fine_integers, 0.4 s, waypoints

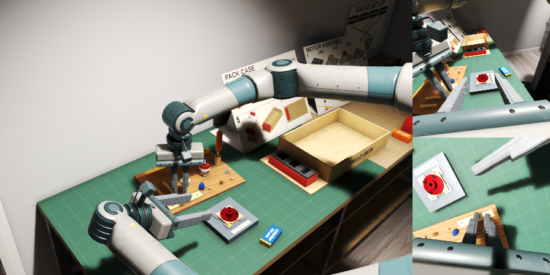R 696 -117 63, -2 0 -100, 91 42 -2, 15. L 610 -9 137, -49 -79 -37, -85 53 0, 70. Base. Camera 392 681 835, 23 -80 -56, -95 -31 5
69627,-11684,6342,-16838,-26322,125,1542,60983,-909,13707,9813,-17554,6597,6959,0,0,0

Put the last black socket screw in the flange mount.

71831,-11326,5119,-16255,-26803,16,1542,60978,-899,13708,9815,-17550,6589,6959,0,0,3
